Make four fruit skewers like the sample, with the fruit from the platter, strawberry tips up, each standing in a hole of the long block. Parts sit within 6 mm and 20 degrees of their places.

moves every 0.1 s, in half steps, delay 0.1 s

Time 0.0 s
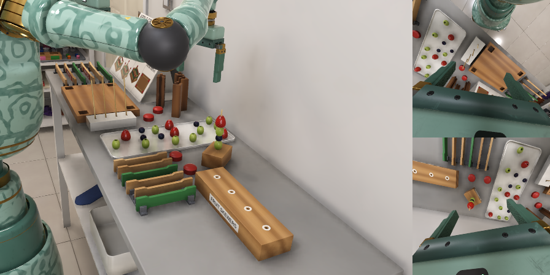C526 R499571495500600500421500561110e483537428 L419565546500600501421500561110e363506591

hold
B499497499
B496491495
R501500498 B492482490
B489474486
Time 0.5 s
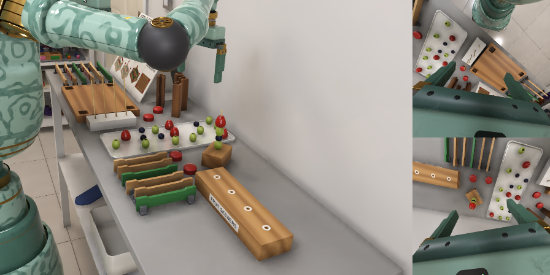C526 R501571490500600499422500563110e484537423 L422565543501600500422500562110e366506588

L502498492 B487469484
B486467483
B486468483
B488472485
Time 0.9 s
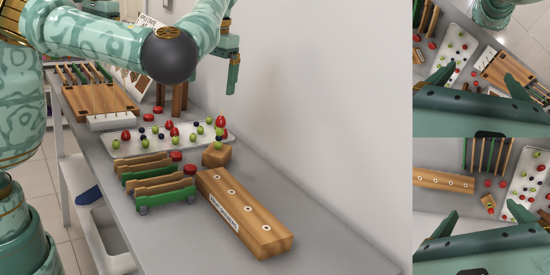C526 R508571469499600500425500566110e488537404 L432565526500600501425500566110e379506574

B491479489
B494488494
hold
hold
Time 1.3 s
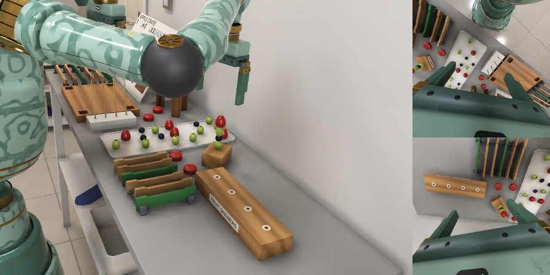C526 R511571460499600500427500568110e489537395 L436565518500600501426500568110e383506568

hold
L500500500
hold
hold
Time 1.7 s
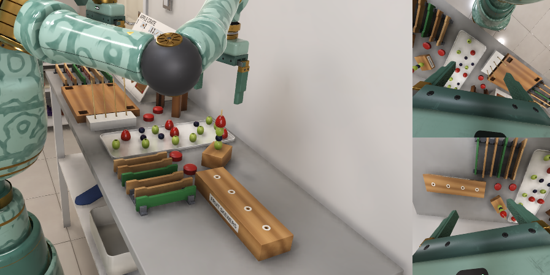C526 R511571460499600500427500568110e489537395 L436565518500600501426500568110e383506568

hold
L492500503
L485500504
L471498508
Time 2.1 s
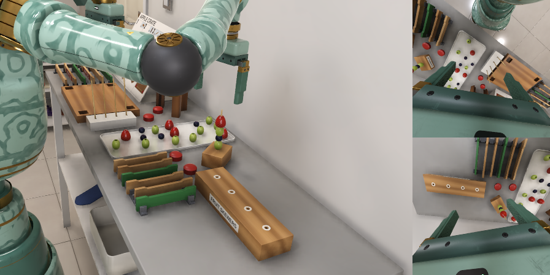C526 R511571460499600500427500568110e489537395 L434565519501600501426500568110e382506569

L461498512
L449498517
L438498521
L428498522
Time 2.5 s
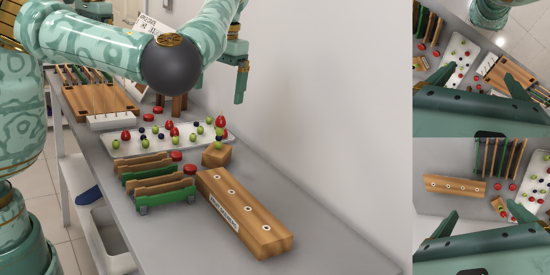C526 R511571460499600500427500568110e489537395 L424565522501600501426500568110e374504574

L421500523e438498539
L415500527e431502539
L412498528e426502537
L410498529
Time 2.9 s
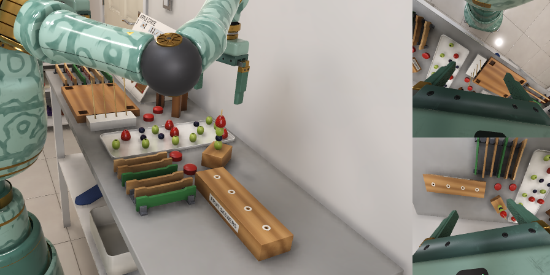C526 R511571461499600500427500568110e489537395 L405565529501600501426501568110e360504583

L408498528
L408498528
L412498528
L438498521
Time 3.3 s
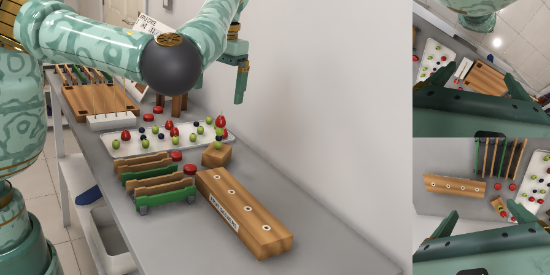C526 R511571461499600500427500568110e489537395 L386565534502600500426501567110e340505588

L472498511
hold
hold
hold
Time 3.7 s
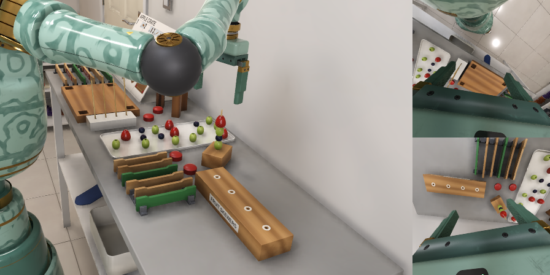C526 R511571460499600500427500568110e489537395 L385565535501600501426500568110e336505588

hold
L498500499
hold
R499500502500498500500
R494502513502492501500
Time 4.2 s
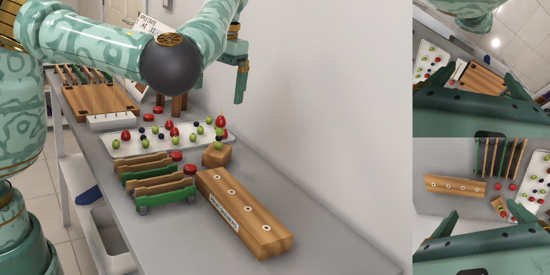C526 R511571461499600500426500568110e489537395 L385565535501600501426500568110e336505588

R487506531504482504500
R480512555507468508500e518514536
R468514578509454509500e523518552
R455512598513442509500e527518567
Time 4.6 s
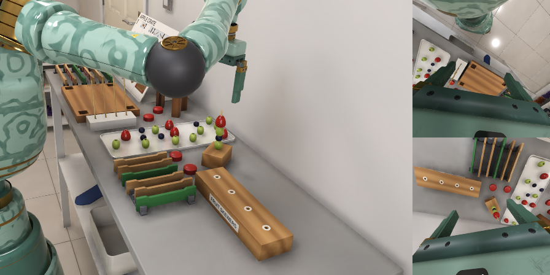C526 R508573469495600503416494554110e493540403 L385565535501600501426500568110e336505588

R440510615516430508500e528518583
R423506627519420507500e526518600
R406500634520410505500e522510618
R392494636519400503500e515498626
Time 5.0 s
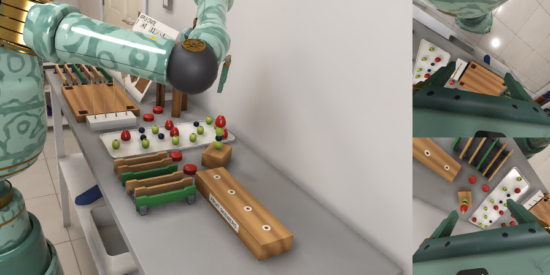C526 R494575494486599509401486502110e498543424 L385565535501600501426500568110e336505588

R379488632519396498500e506486637
R365486623518394495500e493476640
R357486608517392493500e479466641
R356486592516394490500e467458633
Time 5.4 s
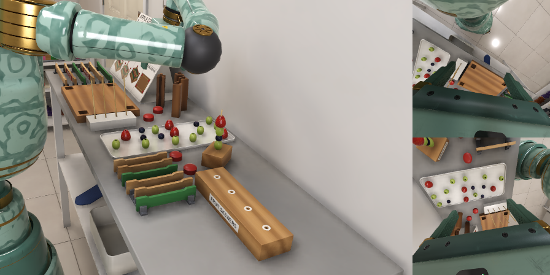C526 R468573520480598507428491432110e497538453 L385565535500600501426500568110e336505588

R361492574513398487500e456452624
R370496556510404485500e447450610
R381500541508412484500e440448598
R396504529506422483500e443454579
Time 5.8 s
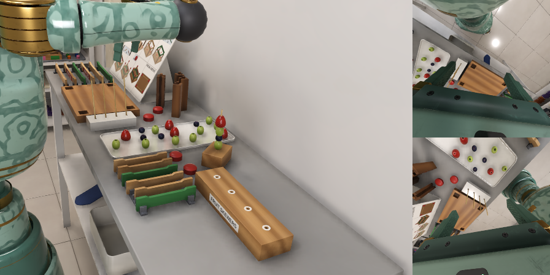C526 R438572536488599501499501400110e486528477 L385565535500600501426500568110e336505588

R415510518504432484500e446462565
R434510512502444487500e454470548
R452508507501458489500e463476535
R467506504501472494500e472484524
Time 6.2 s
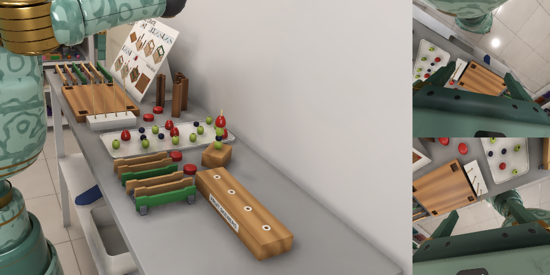C526 R423574539499600500541500409110e476521489 L385565535500600501426500568110e336505588

R484504501502486496500e485490513
hold
hold
R500498500
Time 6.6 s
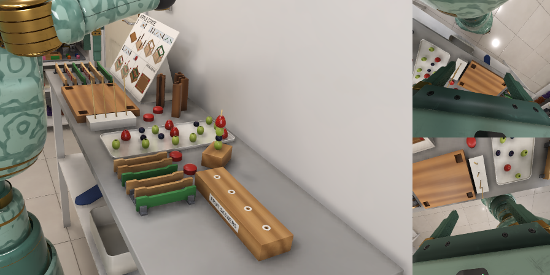C526 R421575539500600500546500411110e474519490 L385565535501600501426500568110e336505588

hold
R498504499500500500460
R497512496500500500460
R495528493500500500460
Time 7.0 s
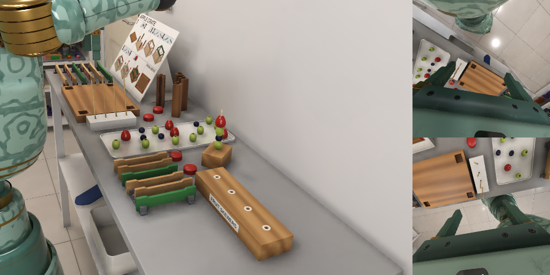C526 R421576539500600500546500411070e474520490 L385565535501600501426500568110e336505588

R493552492501500498460
R493572492503500495460
R498582495504500491483
R502584496504500491500
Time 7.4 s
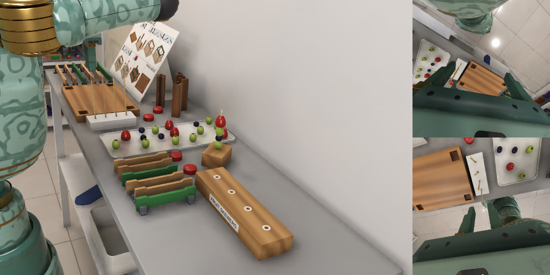C526 R420590538504600502546500411020e474528492 L385565535501600501426500568110e336505588

R503582499
R504570500
R504550500
R502528501
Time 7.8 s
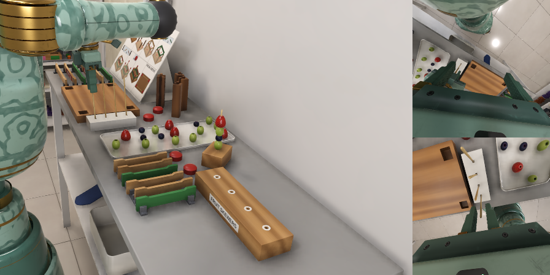C526 R421605538506600503546499411020e473539492 L385565535501600501426500568110e336505588

hold
R498502499
R499500497501500498480
hold
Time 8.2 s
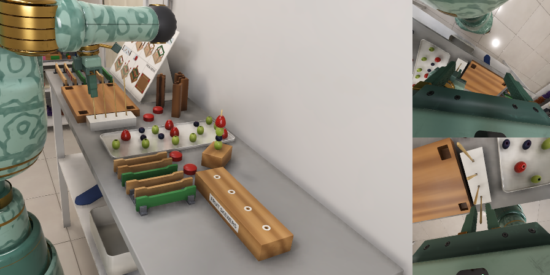C526 R421606538506600503546500411015e473540492 L385565535501600501426500568110e336505588

R500498500
hold
hold
hold
R498484499
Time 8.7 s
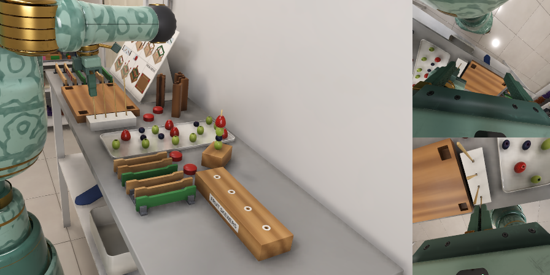C526 R421606538507600503546500411003e473540492 L385565535501600501426500568110e336505588

R499468497
R500452496
R505446489
R525450468499502502500
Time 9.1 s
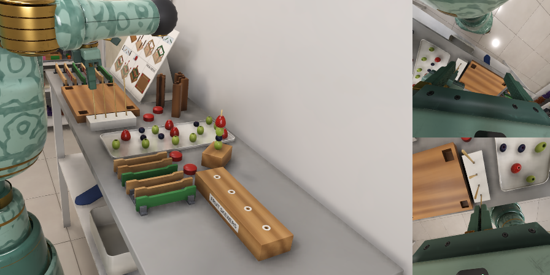C526 R421597537507600503546500411003e474533492 L385565535501600501426500568110e336505588

R547462445
R566474430497500501500
R574482423e566494412
R578488420
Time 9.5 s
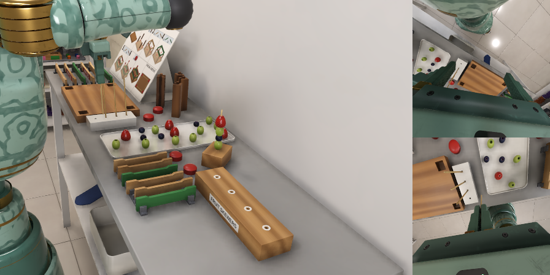C526 R433591524505600503546500411003e486528477 L385565535501600501426500568110e336505588

R579492418
R579494417
R579494417497500501500
R579496417
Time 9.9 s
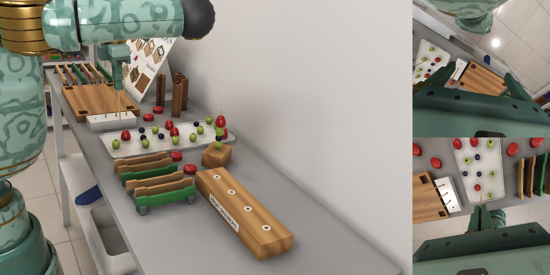C526 R452589504504600502546500411003e497529453 L385565535501600500426500568110e336505588

R579498417
R579500417
R579500417
R579500417497500501500
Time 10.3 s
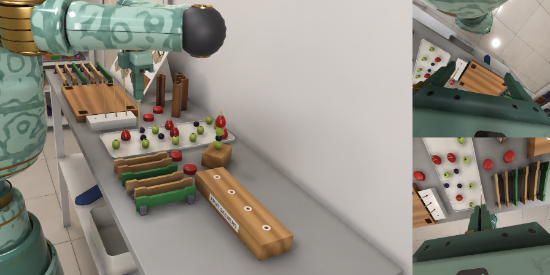C526 R466589489504600502546500411003e499531425 L385565535501600500426500568110e336505588

R579502417
R579502417
R581502418498500499500
R579502417497500501500
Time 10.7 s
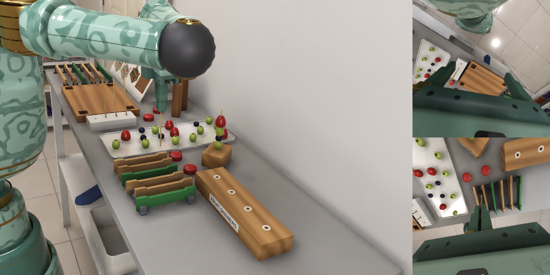C526 R482589472503600502546501411003e492533400 L385565535501600501426500568110e336505588

R579504417
R579504418
R579504418498500499500
R579504418497500501500
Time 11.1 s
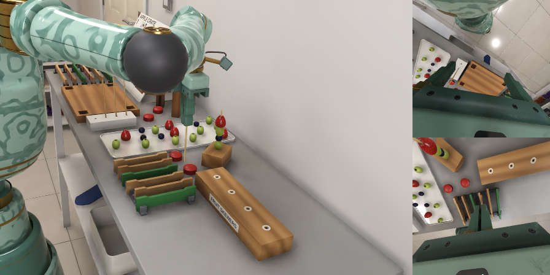C526 R499590455501600502546501411003e482534384 L385565535501600501426500568110e336505588

R579504418
R577504418
R577504418498500499500
R578504420e487508487
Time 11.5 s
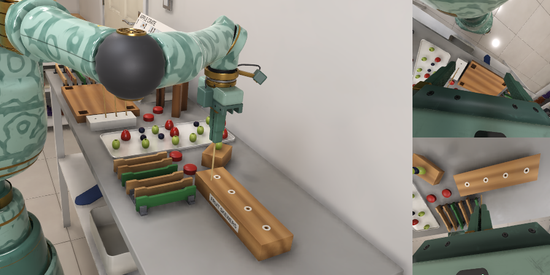C526 R515591438500600501546501411003e475533377 L385565535501600501426500568110e336505588

R578506420497500501500
R577506422
R573504425
R558502437
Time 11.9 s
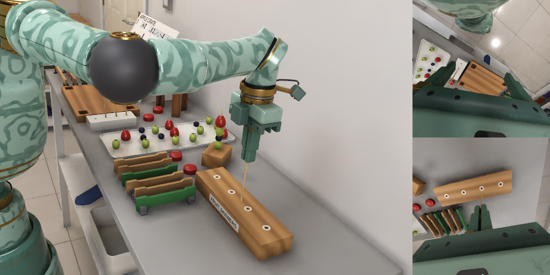C526 R533593420499600501546501411003e475534377 L385565535501600501426500568110e336505588

R542502456
R526502475
R512502488
R504500496
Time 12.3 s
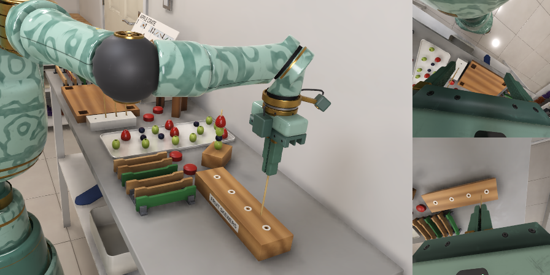C526 R538593415500600500546500411003e476534378 L385565535501600501426500568110e336505588

R503500499
R503502499
hold
R498502499
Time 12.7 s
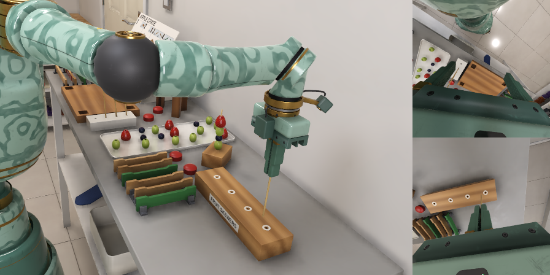C526 R538593415500600500546500411003e476534378 L385565535501600501426500568110e336505588

hold
hold
R500500500
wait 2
R501500494501500498500
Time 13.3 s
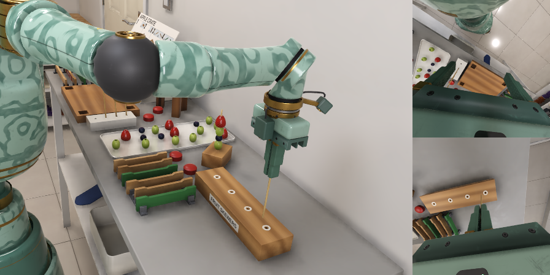C526 R538594415500600500546500411003e476534378 L385565535501600501426500568110e336505588

R502502487502500496500
R505504485
R507506486
R505508489
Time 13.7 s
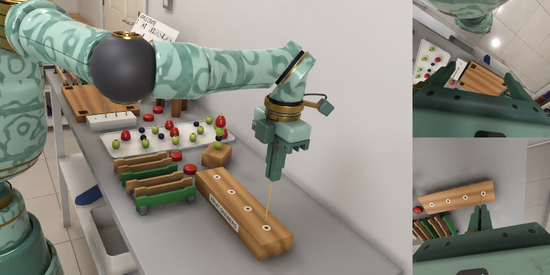C526 R539595412502600501546500411003e475534377 L385565535501600501426500568110e336505588

R503510495
R502514496
R501516498
R498516499
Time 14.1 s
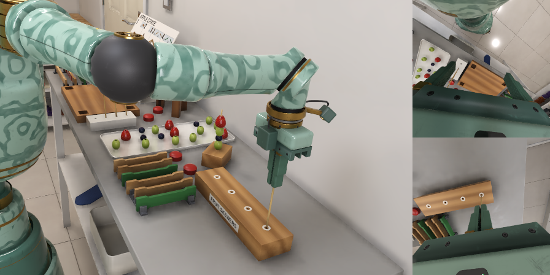C526 R540598411502600501546500411003e475534377 L385565535501600501426500568110e336505588

R497518501
R500524500
R500528500
R500524500
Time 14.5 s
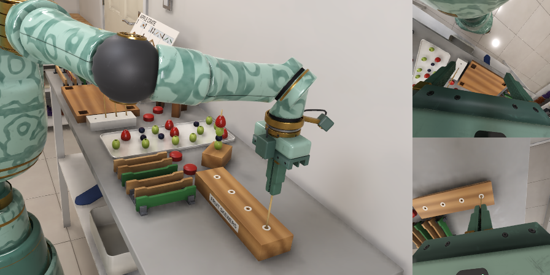C526 R540603411501600501546500411003e476535378 L385565535501600501426500568110e336505588

R500516500
R500508500
hold
hold
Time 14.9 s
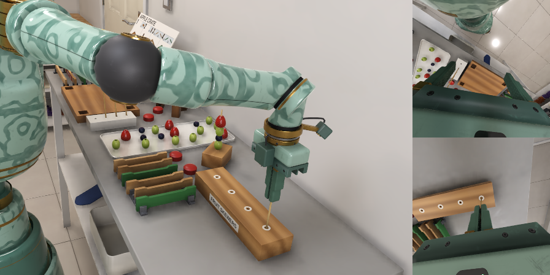C526 R540605411502600501546500411003e476535378 L385565535501600501426500568110e336505588

R498498499
R498498499500500500517
hold
hold
hold
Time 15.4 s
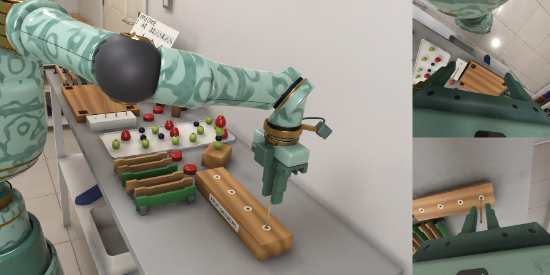C526 R540605411502600501546500411020e476535378 L385565535501600501426500568110e336505588

R498498499
R491488496
R480476495
R462464508
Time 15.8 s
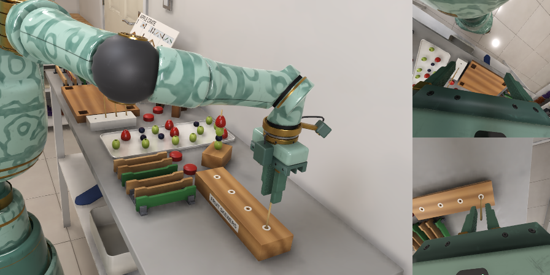C526 R538603411502600501546500411020e474534377 L385565535500600501426500568110e336505588

R446460527
R434466552
R427472571
R423478582
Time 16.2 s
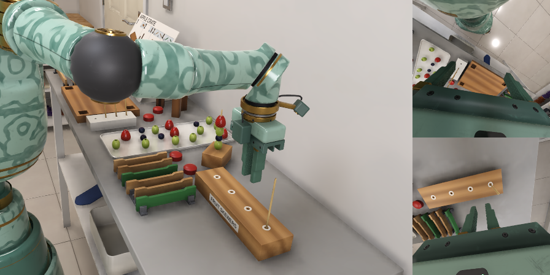C526 R525596420502600501546500411020e470532373 L385565535500600501426500568110e336505588

R425482588
R427486589
R428488591e529508523
R428490591e536512531
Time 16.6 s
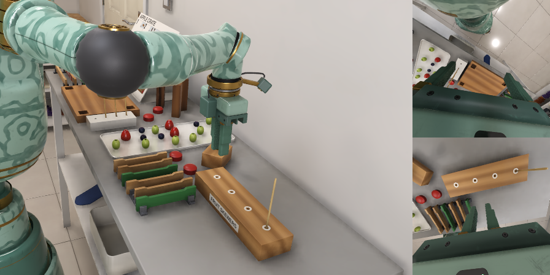C526 R509592438502600500546499411020e473532376 L385565535500600501426500568110e336505588

R427490593
R427492593
R428492591
R430492592
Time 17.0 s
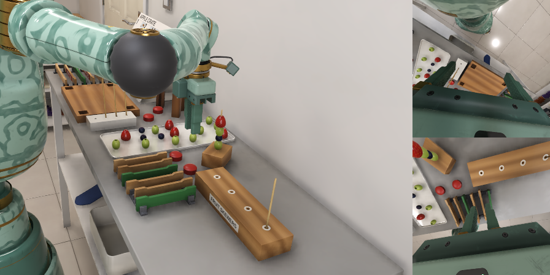C526 R492590460502600500546499411020e483534386 L385565535500600501426500568110e336505588

R430492592
R430494592503502504500
R430494592e547506604
R430494592
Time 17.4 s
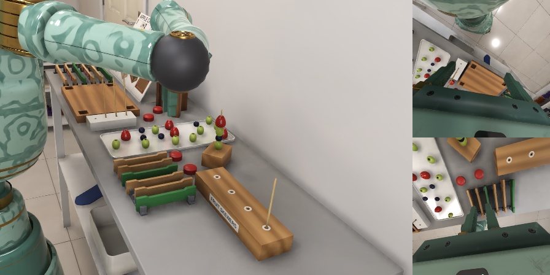C526 R478589480501600500546500411020e494537407 L385565535500600501426500568110e336505588

R430494590
R430494590
R430496590
R430496592501500503500
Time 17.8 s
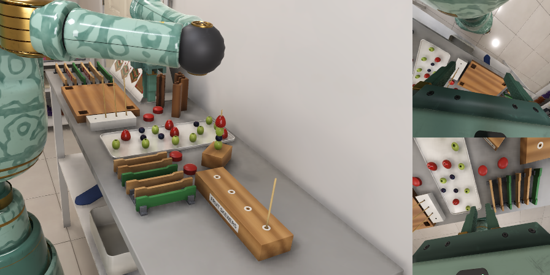C526 R463588499501600500546499411020e500537433 L385565535500600501426500568110e336505588

R430496592
R430496592
R429496590
R429496590
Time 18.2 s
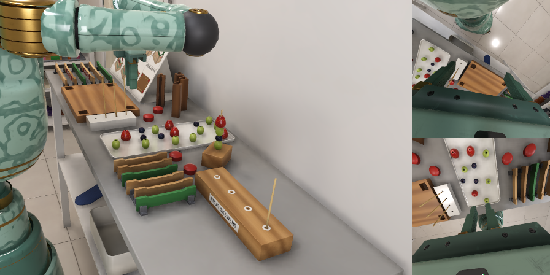C526 R449587518501600499546499411020e495535460 L385565535500600501426500568110e336505588

R429498590
R429498590501500503500
R433498585
R446498569
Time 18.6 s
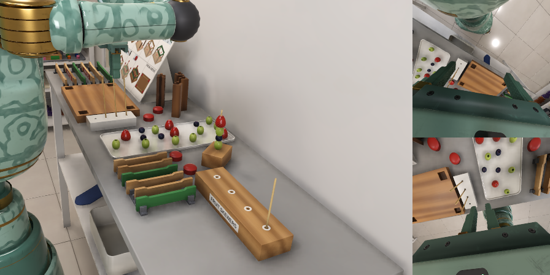C526 R434587536500600499546499411020e484533481 L385565535500600501426500568110e336505588

R460500549
R479500530
R490500515
hold
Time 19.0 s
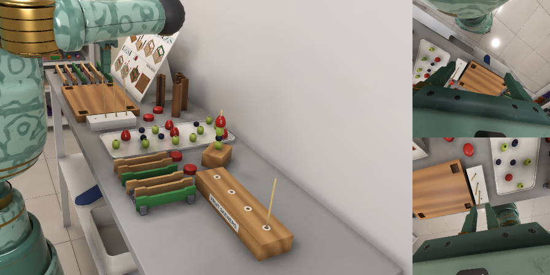C526 R430587542500600499546499411020e478533488 L385565535501600501426500568110e336505588

R499498502
R499498502
hold
hold
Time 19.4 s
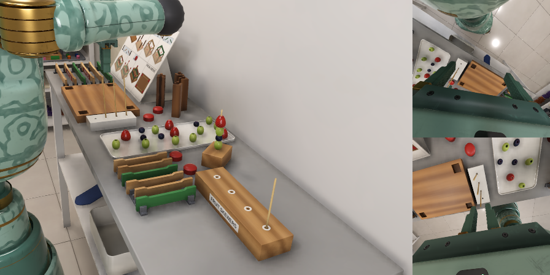C526 R430587542500600500546500411020e478533489 L385565535501600501426500568110e336505588

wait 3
R492508498
R486518497501500498500
R487536498502500492500
R494552499502500487500e488532512
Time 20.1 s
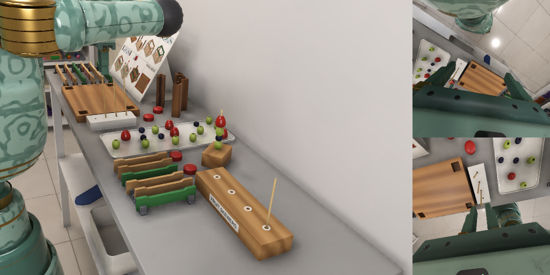C526 R428591542502600500546499411020e476535490 L385565535501600501426500568110e336505588

R498564499
R502568501
R504554500501500498500
R503534499
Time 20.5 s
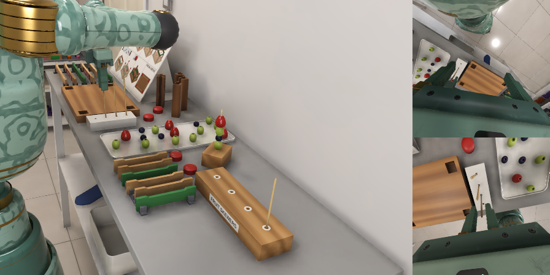C526 R428605542506600500546497411020e475545491 L385565535501600501426500568110e336505588

R500514500
hold
hold
R501498498500500500480
hold
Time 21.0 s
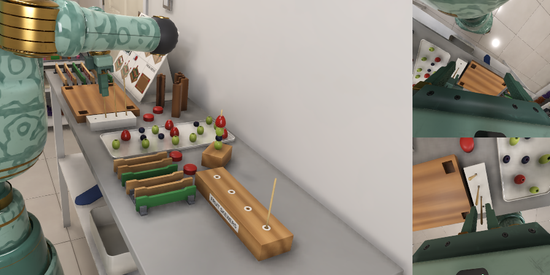C526 R428606542507600501546497411015e475546490 L385565535501600501426500568110e336505588

hold
R498500499
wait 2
R498484499
R496466498
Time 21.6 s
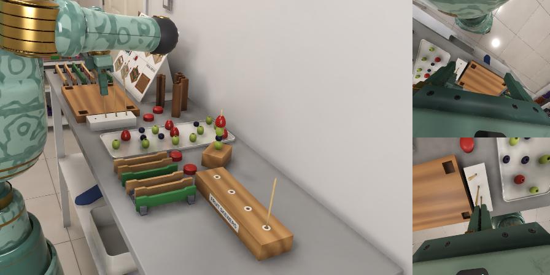C526 R428605542507600501546498411003e475545491 L385565535501600501426500568110e336505588

R500450496
R506444487
R529450465499500502500
R552462441
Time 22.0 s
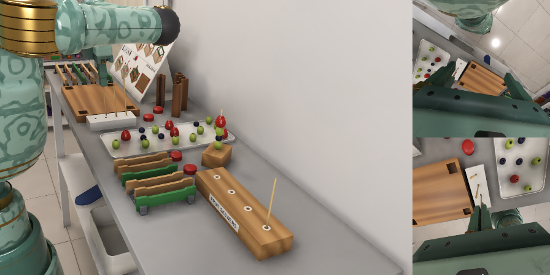C526 R429596540507600501546498411003e478537488 L384565535501600501426500568110e336505588

R569474425
R575480417
R576488415e560500398
R578492416499500502500
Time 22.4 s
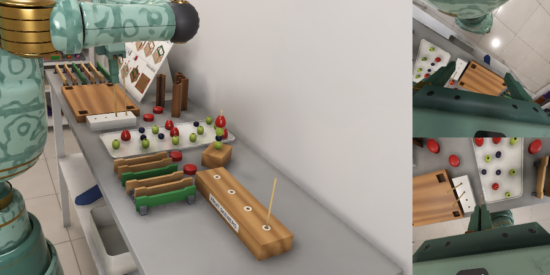C526 R443590525506600501546499411003e491535469 L385565535501600501426500568110e336505588

R579494414
R579496412
R579498414
R580500415497500501500
